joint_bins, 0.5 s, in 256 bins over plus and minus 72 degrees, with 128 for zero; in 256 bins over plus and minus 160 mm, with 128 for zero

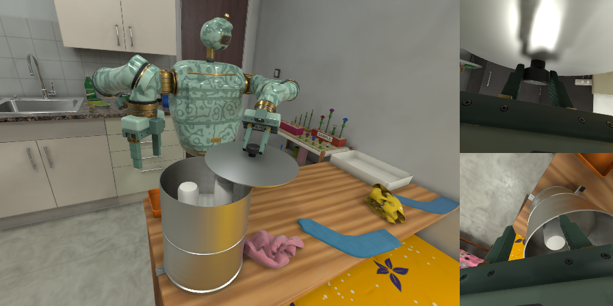R joints 97 49 -84 69 -135 126 110, 529 -387 1283, 0 0 -100, -72 70 0, 73. L joints 95 7 -89 68 93 -54 32, 611 -99 1308, 50 -54 -67, 75 67 2, 39. Torso joints 532. Base. Camera 1084 -448 1554, -79 45 -42, 46 88 8

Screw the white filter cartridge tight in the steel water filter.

135 143 120 115 127 129 99 168 127 96 128 102 121 128 136 68 128 128 128 128
